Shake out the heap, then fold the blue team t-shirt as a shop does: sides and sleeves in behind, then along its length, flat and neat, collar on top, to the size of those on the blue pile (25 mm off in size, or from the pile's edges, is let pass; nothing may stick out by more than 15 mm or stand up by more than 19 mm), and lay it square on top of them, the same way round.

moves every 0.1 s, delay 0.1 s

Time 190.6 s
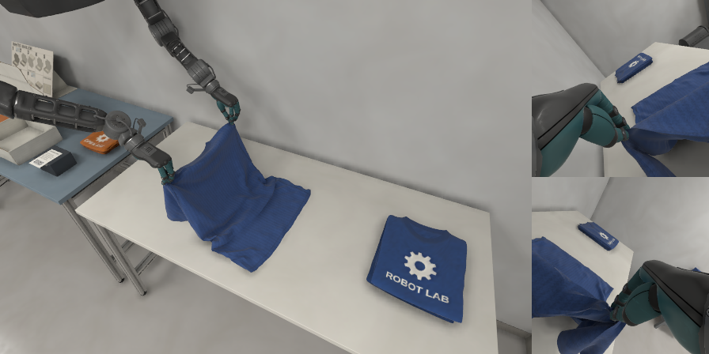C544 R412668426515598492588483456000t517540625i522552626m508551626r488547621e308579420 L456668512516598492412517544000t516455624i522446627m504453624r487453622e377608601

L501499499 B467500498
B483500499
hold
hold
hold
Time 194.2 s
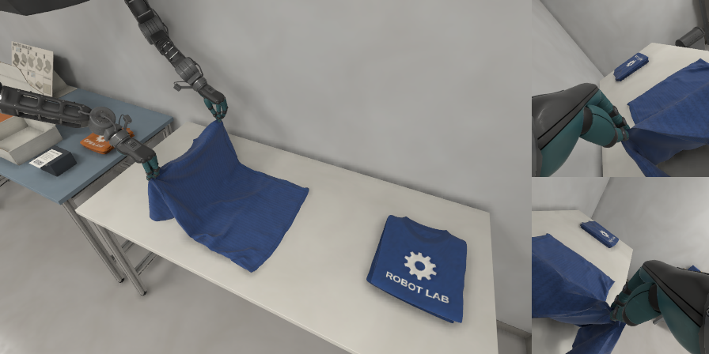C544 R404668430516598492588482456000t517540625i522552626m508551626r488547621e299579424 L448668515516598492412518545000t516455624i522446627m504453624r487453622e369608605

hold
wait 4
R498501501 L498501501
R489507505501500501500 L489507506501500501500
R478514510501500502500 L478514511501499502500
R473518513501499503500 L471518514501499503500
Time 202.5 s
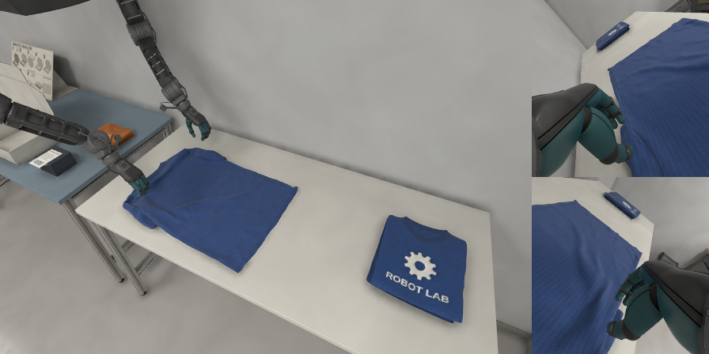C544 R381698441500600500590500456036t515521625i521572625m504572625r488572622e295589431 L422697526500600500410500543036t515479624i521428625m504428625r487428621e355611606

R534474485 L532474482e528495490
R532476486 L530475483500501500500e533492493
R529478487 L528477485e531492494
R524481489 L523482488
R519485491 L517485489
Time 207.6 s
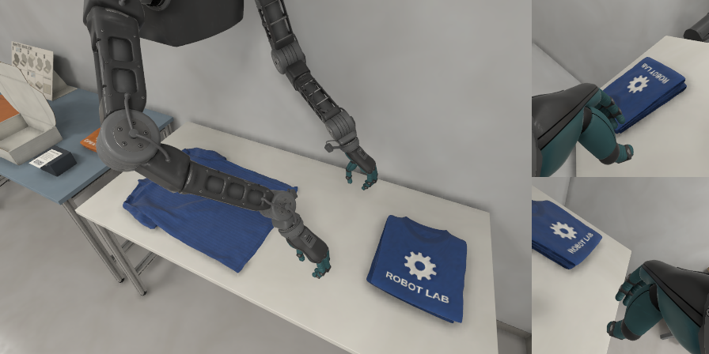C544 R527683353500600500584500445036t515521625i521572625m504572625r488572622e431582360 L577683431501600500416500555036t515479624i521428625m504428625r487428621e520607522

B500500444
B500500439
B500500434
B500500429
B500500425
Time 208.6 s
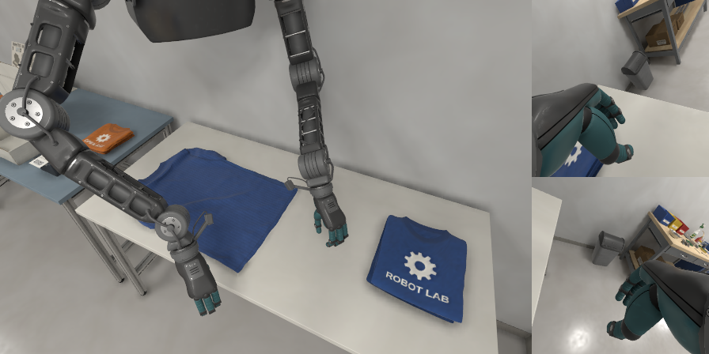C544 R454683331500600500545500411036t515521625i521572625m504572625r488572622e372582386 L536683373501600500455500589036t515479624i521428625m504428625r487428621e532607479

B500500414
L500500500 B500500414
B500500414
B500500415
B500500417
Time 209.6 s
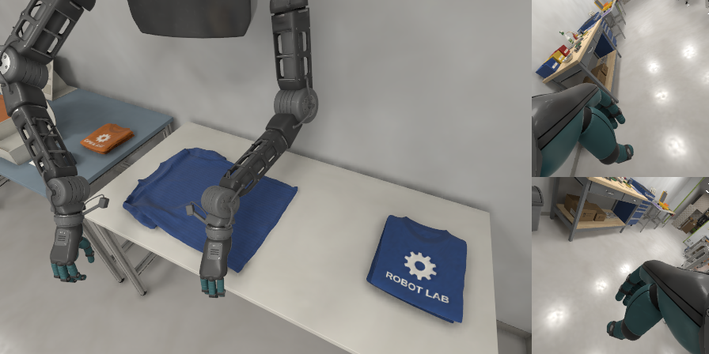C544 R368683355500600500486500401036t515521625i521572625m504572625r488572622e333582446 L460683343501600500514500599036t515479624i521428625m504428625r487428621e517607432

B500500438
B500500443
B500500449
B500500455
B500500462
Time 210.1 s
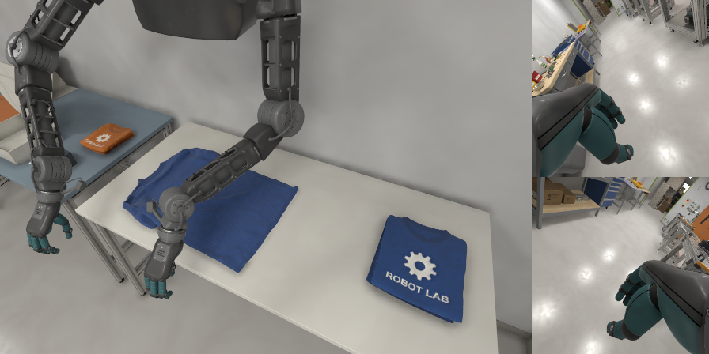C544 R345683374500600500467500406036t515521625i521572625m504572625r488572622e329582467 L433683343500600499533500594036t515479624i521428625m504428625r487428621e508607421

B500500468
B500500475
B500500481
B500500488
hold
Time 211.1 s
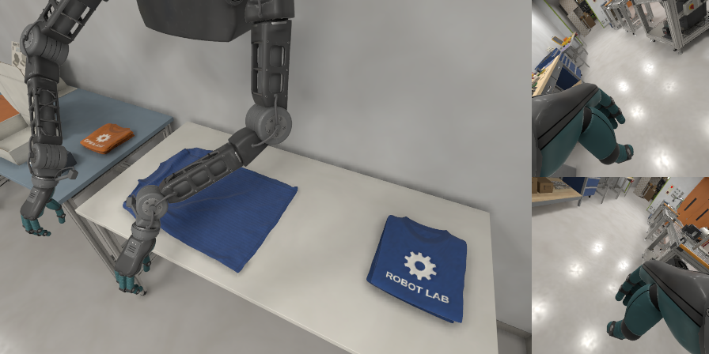C544 R333684387500600500456500410036t515521625i521572625m504572625r488572622e329583481 L417684346500600499544500590036t515479624i521428625m504428625r487428621e501608414

R500524501e501523500 L500524501e499523500
R500526500e502524499 L500526500e498521500
R500524500e502523499 L499524500e498521500
R501521500e500521500 L500520500e500521500
R500514500e496517502 L500514500e503521500
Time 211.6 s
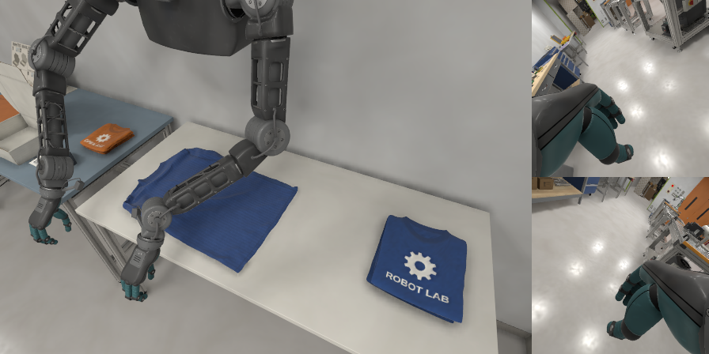C544 R333696387500600500456500410036t515521625i521572625m504572625r488572622e329596481 L416696346500600499544500590036t515479624i521428625m504428625r487428621e500620414

hold
hold
hold
hold
hold
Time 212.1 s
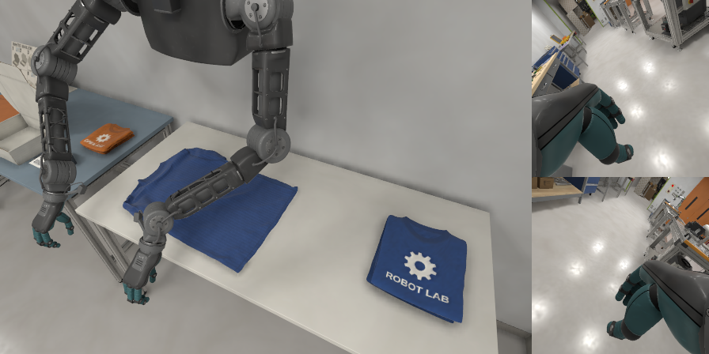C544 R333699387500600500456500410036t515521625i521572625m504572625r488572622e328598481 L416699346500600499544500590036t515479624i521428625m504428625r487428621e501623414

R504501508t500492500i500508500m500508500r500509500 L508502505t500505500i500495500m500495500r500494500
R508503517t500488500i500512500m500512500r500513500 L517504511
R512505526 L525506516m500496500
R513504528 L527506517
R513504531500501500500i500502500 L530506518500501500500
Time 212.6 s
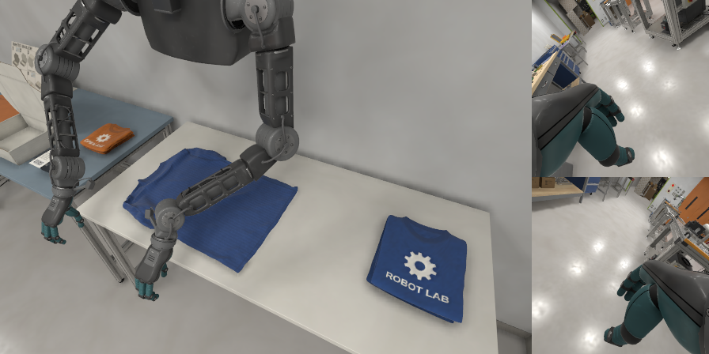C544 R338700396500600500456500410059t515510625i521583625m504584625r488585622e327598489 L425700352500600499544500590045t515483624i521423625m504423625r487422621e510624419

R516506535 L534507521
R518507537e498499524 L537508523
R518506539e498498524 L538508524
R518506540500501500500e499498525 L538508525
R519507541 L540508525500501500500
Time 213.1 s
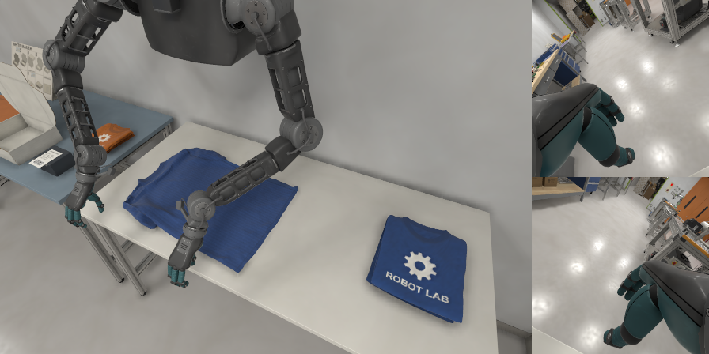C544 R346703416500600500455500411060t515509625i521584625m504584625r488585622e327598502 L444704364500600500545500589046t515483624i521423625m504423625r487422621e528622429

R519507540 L540508525e534487516
R518506540 L539508523e531486515
R517506538 L536508523
R516506536500501500500 L534508522
R515505532 L532507520
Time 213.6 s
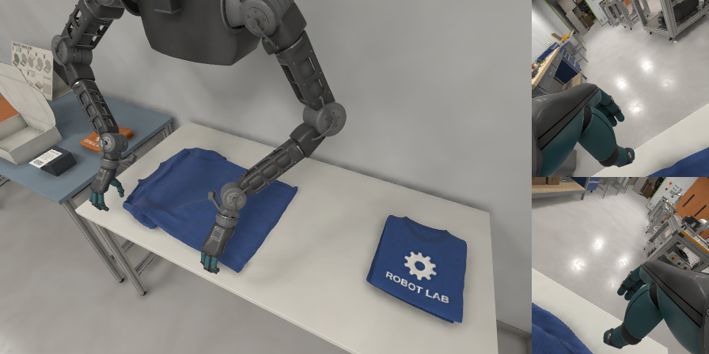C544 R356706437500600500454500411060t515509625i521584625m504584625r488585622e328597514 L464708378500600500546500589046t515483624i521423625m504423625r487422621e544615439

R513504529 L529506517500501500500
R511504525e501498509 L524505515
R510503520 L520504513
R505502511 L511503507
R502501505 L504501502
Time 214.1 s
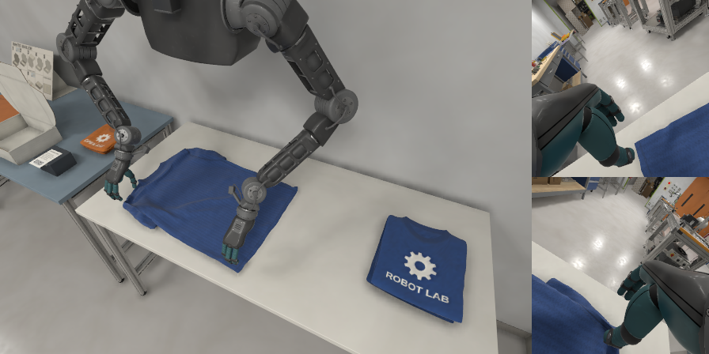C544 R361708449500600500454500411060t515509625i521584625m504584625r488585622e329597519 L476711385500600500547500588046t515483624i521423625m504423625r487422621e551610445

hold
L500500500
hold
hold
hold
hold
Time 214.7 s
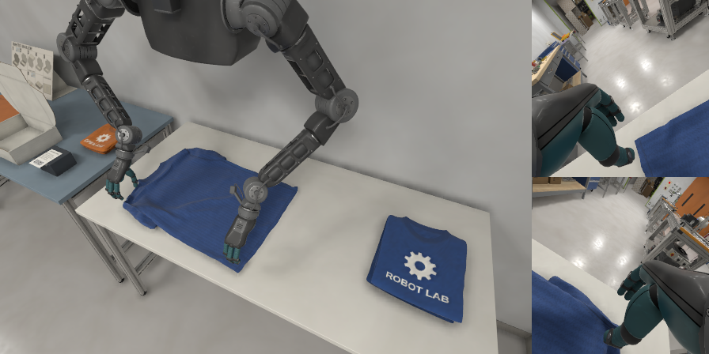C544 R361708449500600500454500411060t515509625i521584625m504584625r488585622e329597519 L476711385500600500547500588046t515483624i521423625m504423625r487422621e551610445

L500500501
hold
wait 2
R504502495500494500500t500512500i500488500m500488500r500488500 L499502499t500496500i500501500m500501500r500503500
R508505491500487500500t500509500i500495500m500497500r500494500 L499503499t501487498i500506499m500504499
R510506489500483500500t500503500i500497500m500497500 L498504499t500495500i500502500m500502500
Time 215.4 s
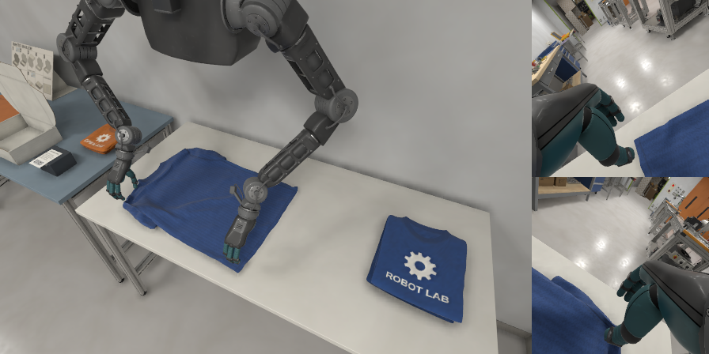C544 R363709447500600500462500407045t515517625i521577625m504577625r488577622e329597518 L476711385500600500547500589039t515479624i521425625m504424625r487424621e551610445

R511506490500483500500t500504500i500495500m500495500r500495500 L498505499t501487497i500508499m500505499
R511505489500483500500i500495500m500495500r500495500 L498505500t500506501i500499501m500500501
R511505489500483500500i500496500m500495500 L499505499
R511505489500483500500t501514497i500492499m500496499 L499506499
R511506490500483499500t500502500i500499500m500499500r500499500 L498507499
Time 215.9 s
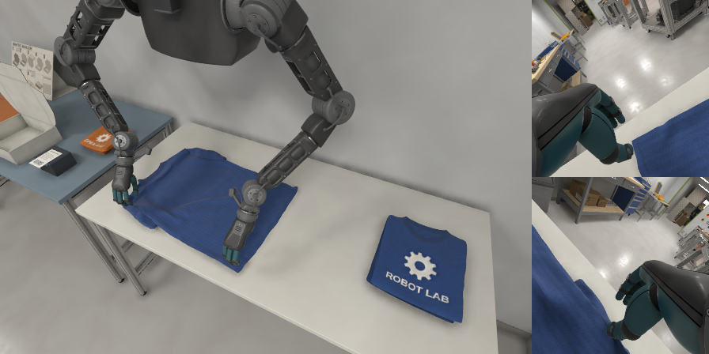C544 R368712442500600500490500401037t515521625i521573625m504573625r488574622e329598514 L475714385500600500547500588038t515479624i521426625m504426626r487425621e549611445

R510505489500483499500t499497500 L497507499
R510505490500483500500t499494501e497501482 L497507499
R510505489499483500500e497501480 L498507499
R510506489500483500500e498501480 L498507499
R510505490500483500500e499501479 L498508499
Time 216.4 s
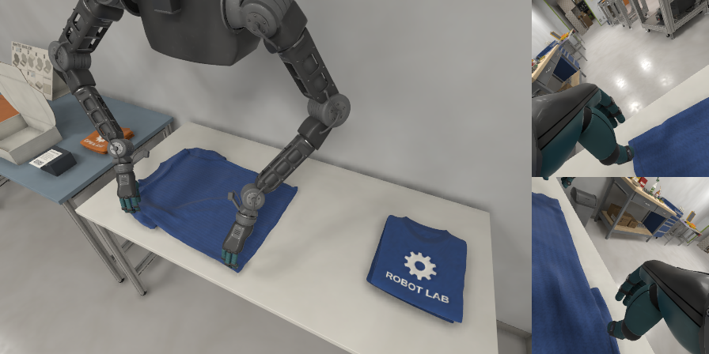C544 R374715436500600500524500403035t515522624i521572625m504572625r488573622e328600503 L474718384500600500547500588040t515481624i521426625m504426626r487425621e545614445

R511505489500483500500 L497508499
R511506489500483500500 L497507498
R511506489500483500500 L498506498
R510505490500483500500 L499507499
R510505490500483500500 L498507500
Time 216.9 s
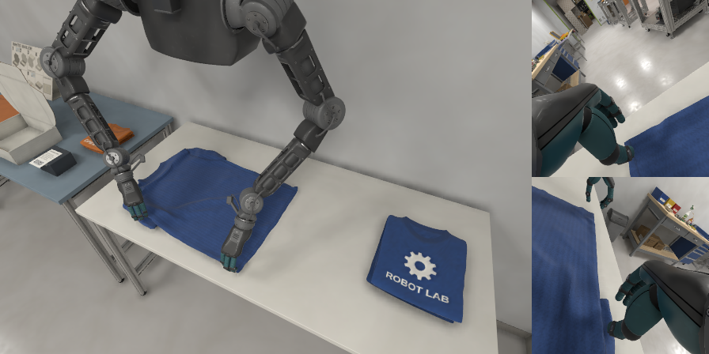C544 R379718431500600500550500414035t515522624i521572625m504572625r488573622e328600493 L473721383500600500547500588040t515481624i521426625m504426626r487425621e543616445

R510506489500483500500 L497506499
R510506489500484500500 L498505499
R509508493500488500500 L499505499
R507510497501492500500 L499505499
R506512499501494500500 L499505500
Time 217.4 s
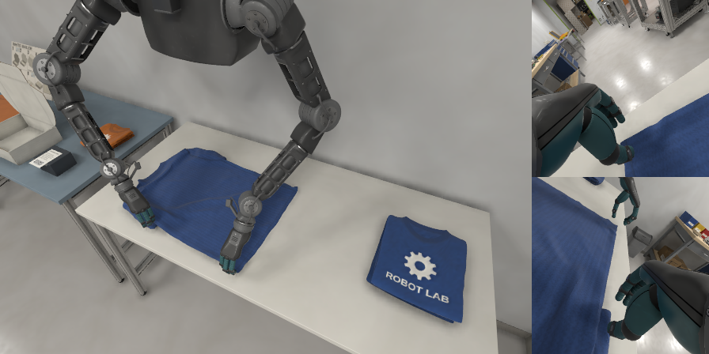C544 R385722426500600500572500431035t515522624i521572625m504572625r488573622e332601478 L472725383500600500547500588040t515481624i521426625m504426626r487425621e539618445

R505510497500495500500 L499504500
R503506499500497500500 L499502500
R501502499
hold
hold
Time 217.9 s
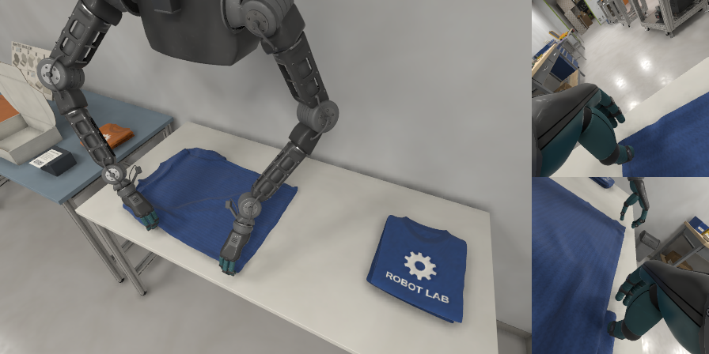C544 R386725425500600500576500435035t515522624i521572625m504572625r488573622e335602476 L471726383500600500547500588040t515481624i521426625m504426626r487425621e538618445

hold
R500500500
hold
R500501501
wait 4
R499506496 L500504500
R499512493 L500509500
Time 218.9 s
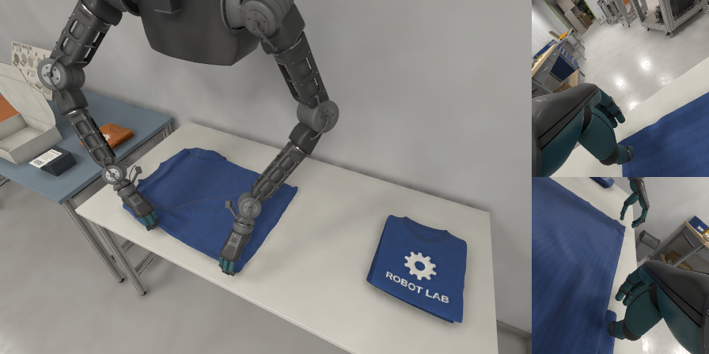C544 R386726425500600500576500435035t515522624i521572625m504572625r488573622e335603476 L471726383500600500547500588040t515481624i521426625m504426626r487425621e538618445

R500514495 L500512499
R500512498 L500513500
R500511500 L500512500
R500509500 L500510500
R500506501 L501506499
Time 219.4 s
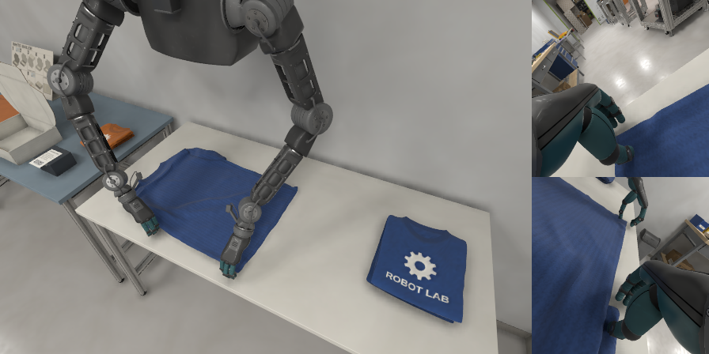C544 R385732423500600500576500435035t515522624i521572625m504572625r488573622e341608476 L471732383500600500547500588040t515481624i521426625m504426626r487425621e533621445

L500502500
hold
Rt500499500
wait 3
Rt500498501 L501500501
hold
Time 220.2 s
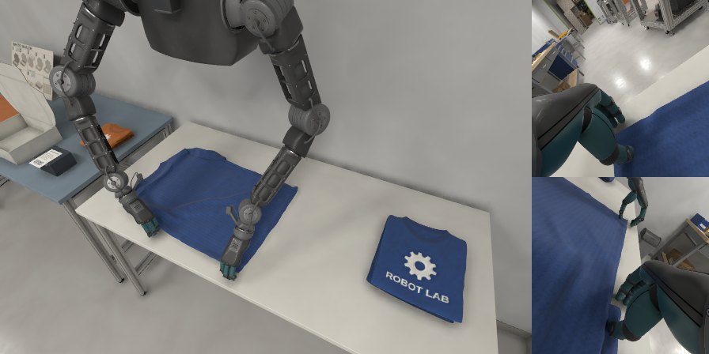C544 R385733423499600501576501434035t515522624i521572625m504572625r488573622e341608476 L471733383500600500547500588040t515481624i521426625m504426626r487425621e532621446

hold
hold
L500502500
L500503500
hold
Rt499498500 L501502501
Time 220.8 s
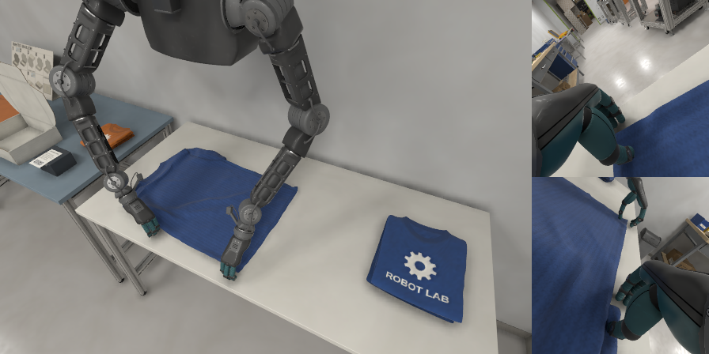C544 R385732423499600501576501434036t515522624i521572625m504572625r488573622e341608476 L471733383500600500547500588041t515481624i521426625m504426626r487425621e532621445

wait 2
Lt500499501
R500502501t500504500i500495500m500495500r500494500 Lt500495501i500505500m500506500r500505500
Lt500495500
Ri500495500m500495500r500494500 Lt500494500i500505500m500506500r500505500
Rt500504500i500495500m500495500r500494500 Lt500493500i500505500m500506500r500505500
Rt500504500i500495500m500495500r500494500 Li500505500m500506500r500505500
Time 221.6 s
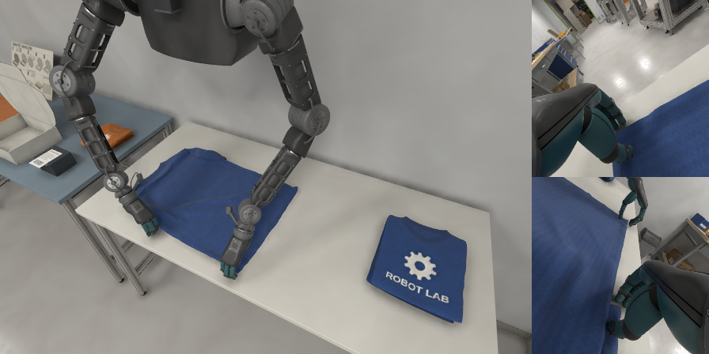C544 R385732423499600501576501434029t515523624i521567625m504567625r488567622e341608476 L471733383500600500547500588032t514479625i521431625m504432626r487430621e532621445

Rt500499500i500495500m500495500r500494500 Lt501494500i500505500m500506500r500505500
Rt500499500i500495500m500495500r500494500 Lt501493500i500505500m500506500r500505500
Ri500495500m500495500r500494500 Lt501493500i500506500m500506500r500505500
Ri500495500m500494500r500494500 Lt501493500i500506500m500506500r500505500
Ri500494500m500494500r500494500 Lt501492499i500506499m500506499r500505500
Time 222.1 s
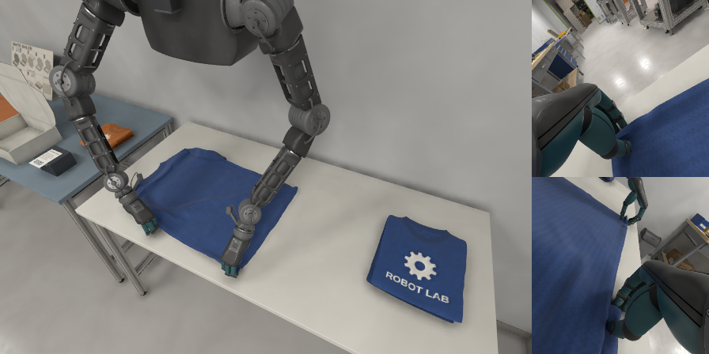C544 R385732423499600501576501434021t515523624i521558626m504559626r488556622e341608476 L471733383500600500547500588015t514471625i521440626m504442626r487439621e532621445

Ri500494500m500494500r500494500 Lt501492499i500506500m500506499r500505500
Ri500494499m500494499r500494499 Lt501492499i500505500m500506500r500505500
Ri500494499m500494499 Li500505500m500505500r500505500
Ri500495499m500495500 Lt500499500i500507499m500505500r500505500
Rt500503500m500499500r500499500 Lr500505500
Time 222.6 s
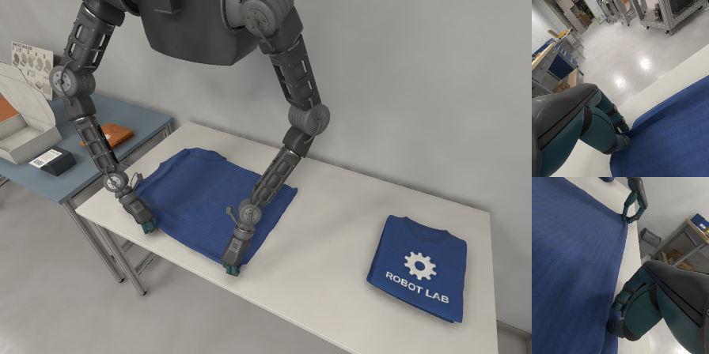C544 R385733423499600501576501435011t515523624i521550625m504549625r487548621e341608476 L471733383500600500547500588001t515465625i521447626m504450626r487447622e532621445

Rt501518497i499493497m500497498 Lt501490497i500505498m500503498r500506500
Rt503532491i498486494m500493496 Lt503475491i499512495m501507496
Rt504538483i498482490m501490494 Lt505463482i498519490m501511493
Rt504534484i497480489m501490495 Lt505460480i497522489m502513493
Rt505533484 Lt505460479
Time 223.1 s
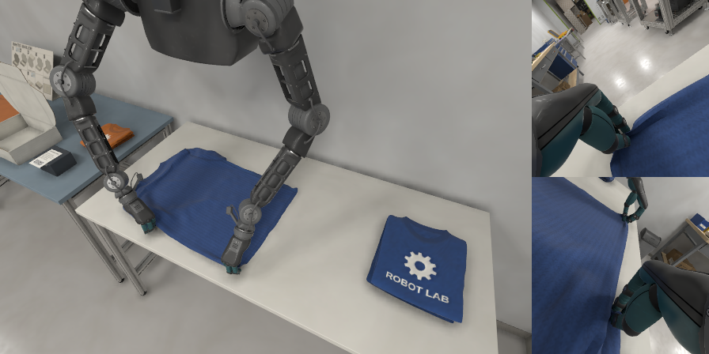C544 R385733423500600501576501435000t515535623i521547624m503545623r487547621e341609476 L471733383500600500547500588000t516464625i521449626m507450626r487453622e532621446

hold
Rt505533484 Li498523488
Li498524488
hold
Li498524488
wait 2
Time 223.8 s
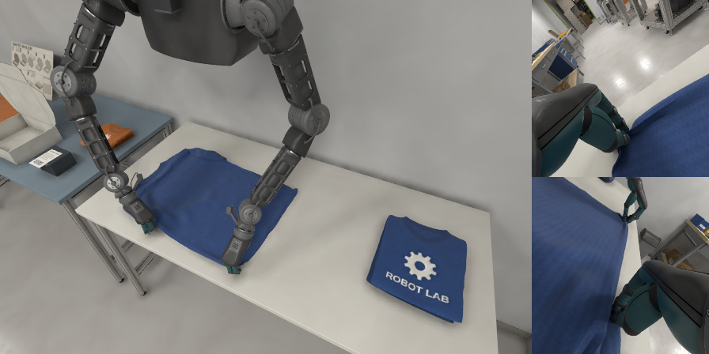C544 R385733423500600500576500435000t515535623i521547625m505546625r487547621e341609476 L471733383500600500547500588000t516461624i521448626m502453625r487453622e532621446

L500502500
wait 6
R498498497500503500500 L501500501e502499497
R496495495500506500500 L501498501
R494492492500508500500m500489494 L501496501
R493491490500510500500 L500495501
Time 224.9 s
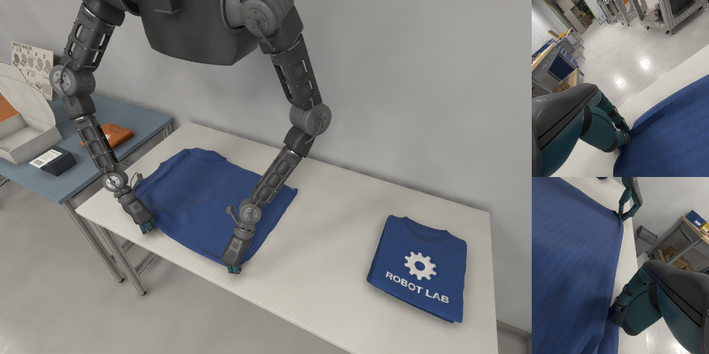C544 R384731421500600500571501429000t515535623i521547625m505546625r487547621e340608477 L471732383500600500547500588000t517461624i521447626m502453625r487453622e533621445

R492490489500511500500 L501494501
R493490490500510499500t504533484 L500494501
R493491492499509500500 L501495502
R495493493499507500500 L500496501
R498496496500504500500 L501498501
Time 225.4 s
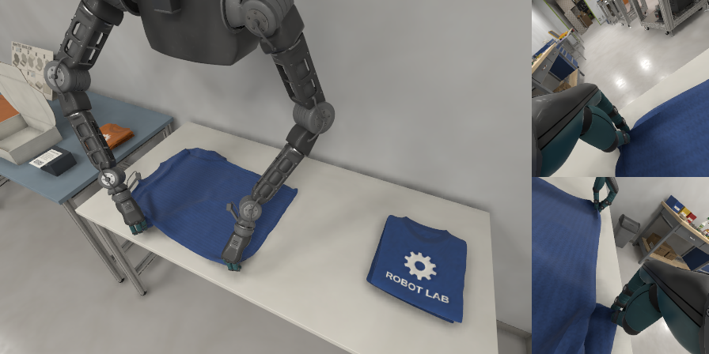C544 R381726417500600500557500418000t515536623i522548625m504544624r487547621e337605478 L472730384500600500547500588000t516461624i521447626m502453625r487453622e536619445

L500499500
hold
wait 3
L500500499
hold
hold
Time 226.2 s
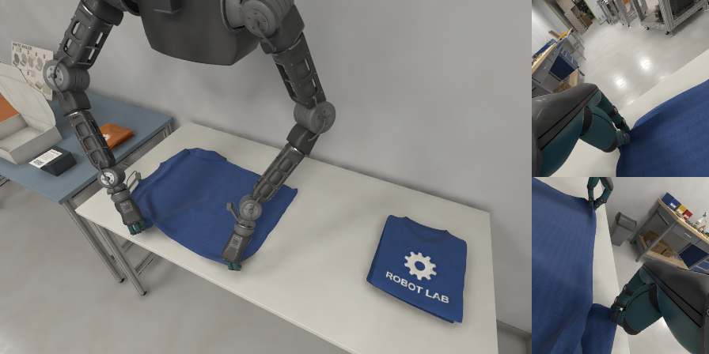C544 R380726416500600500556500417000t515536623i522548625m504544624r487547621e337605478 L472729384500600500547500588000t516461624i521447626m502453625r487453622e536619445

hold
hold
R497499499500504500500
R493497497500507500500
R490496497500510500500
R489495495500512500500
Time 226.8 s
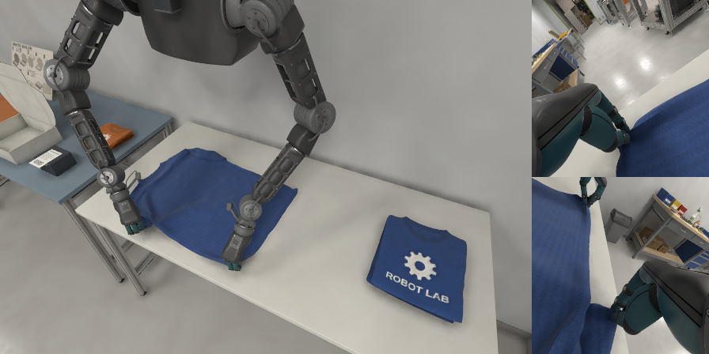C544 R378725415500600500551500414000t515537623i522548625m504544624r487547621e336605479 L472729384500600500547500588000t516461624i521447626m502453625r487453622e536619445

R488495495500513500500m501492495
R486494494500514500500
R485494495500515500500
R486494495500515500500e497499507
R487494495500514500500
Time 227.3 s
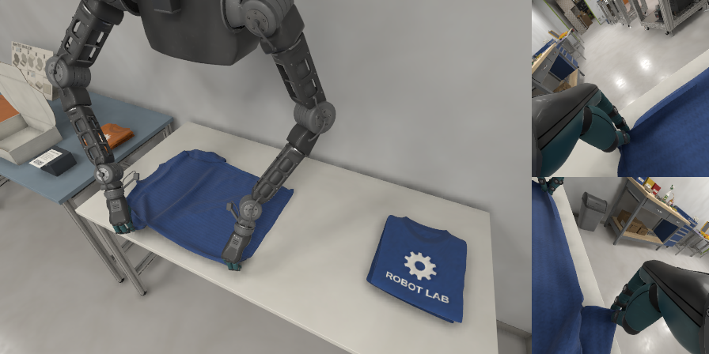C544 R371722413500600500525500403000t515537623i522548625m505544624r487547621e334605485 L472729384500600500547500588000t516461624i521447626m502453625r487453622e536619445

R488495494500512500500
R490496496500511500500
R492496497500509500500
R495498498
hold
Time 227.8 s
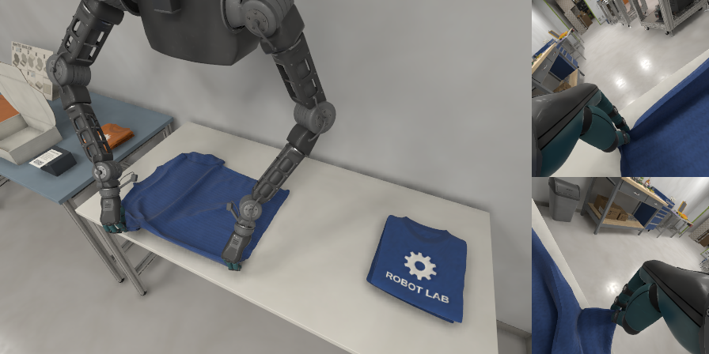C544 R366720411500600500508500400000t515537623i522548625m505544624r487547621e334605487 L472729384500600500547500588000t516461624i521447626m502453625r487453622e536619445

hold
hold
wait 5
Le494503510
Le488505519
Le484505522
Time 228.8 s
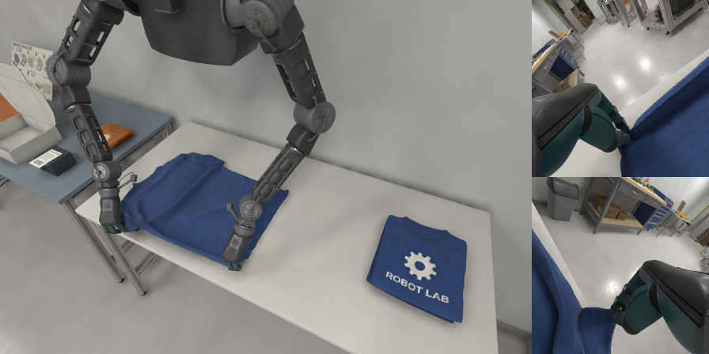C544 R366720410500600500508500400000t515537623i522548625m505544624r487547621e334605487 L472729384500600500547500588000t516461624i521447626m502453625r487453622e534620449

L501500499e483504521
Le483504519
L501500500500500499500e483504518
Le483503517
L500500500e482502515
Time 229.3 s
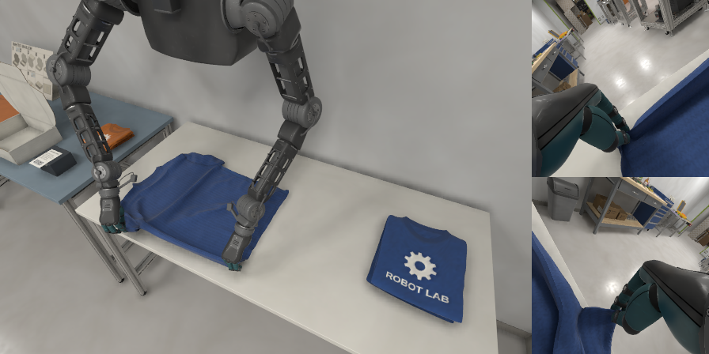C544 R366720411500600500508500400000t515537623i522548625m505544624r487547621e334605487 L472729384500600500547500588000t516461624i521447626m502453625r487453622e525622459

Le482502514
L501501500e481502513
Le481501512
Le480501511
L501500500e479501511
